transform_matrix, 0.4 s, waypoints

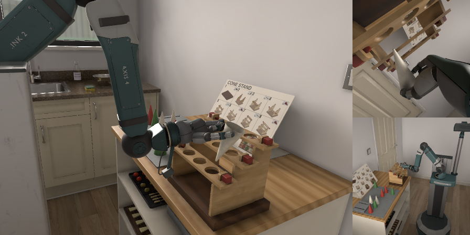R -84 -545 252, -74 -65 20, 66 -75 0, 29, tips 15 16 124, 15 77 125, 7 44 71. Base. Camera -538 -133 473, 83 -46 -31, -48 -88 4
matrix: -0.152 0.660 -0.736 -0.084 -0.131 -0.752 -0.646 -0.545 -0.980 -0.002 0.201 0.252; gripper: 0.029; thumb: 0.015 0.016 0.124; index: 0.015 0.077 0.125; middle: 0.007 0.044 0.071
base: 0.000 0.000 0.000

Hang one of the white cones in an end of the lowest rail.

matrix: -0.155 0.667 -0.729 -0.072 -0.138 -0.745 -0.653 -0.530 -0.978 0.000 0.207 0.193; gripper: 0.027; thumb: 0.015 0.017 0.124; index: 0.015 0.076 0.125
